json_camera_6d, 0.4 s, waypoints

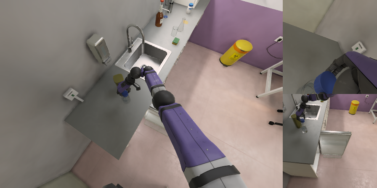R -135 -6 796, 0 38 93, -93 34 -14, 41, tips 16 16 122, 24 73 123, 7 72 123, -8 28 65, -17 31 57. Base. Camera 1852, 0 -38 -92
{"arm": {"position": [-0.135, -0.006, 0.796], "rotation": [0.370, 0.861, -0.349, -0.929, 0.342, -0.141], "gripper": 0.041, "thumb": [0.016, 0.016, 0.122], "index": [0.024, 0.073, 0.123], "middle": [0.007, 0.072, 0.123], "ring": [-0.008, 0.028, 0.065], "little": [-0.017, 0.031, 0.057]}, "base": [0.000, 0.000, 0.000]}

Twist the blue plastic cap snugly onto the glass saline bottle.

{"arm": {"position": [-0.135, -0.005, 0.796], "rotation": [0.370, 0.861, -0.349, -0.929, 0.342, -0.141], "gripper": 0.026, "thumb": [0.017, 0.041, 0.116], "index": [0.023, 0.060, 0.121], "middle": [0.006, 0.060, 0.119], "ring": [-0.008, 0.028, 0.064], "little": [-0.017, 0.031, 0.057]}, "base": [0.018, 0.000, 0.000]}
